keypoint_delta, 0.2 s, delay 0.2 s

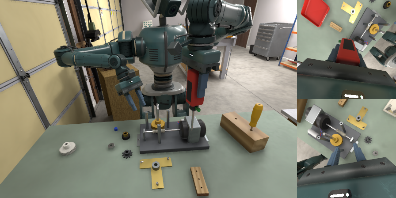R -65 347 563, 37 86 -35, -69 0 -72, 42. L 130 207 409, 0 100 -1, -28 1 96, 42. Base. Camera 526, -3 49 87, 100 6 0

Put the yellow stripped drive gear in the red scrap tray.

R572481502500500500500500500 L500499500503500491497500510 B500500500
